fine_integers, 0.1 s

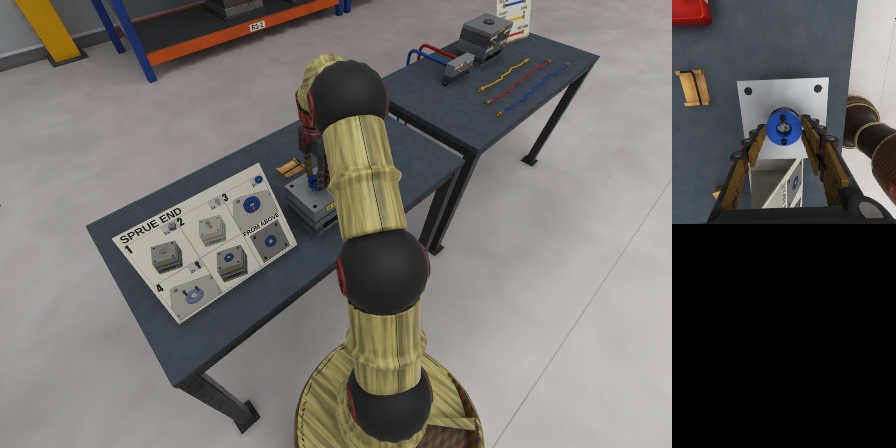R 578 -400 180, 1 0 -100, -99 11 -1, 56. Camera 29 130 909, 41 -46 -79, -75 -66 0
57755,-39986,18011,-20973,23330,-46,5631

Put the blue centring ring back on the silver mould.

57741,-39954,17607,-20993,23252,-32,4793
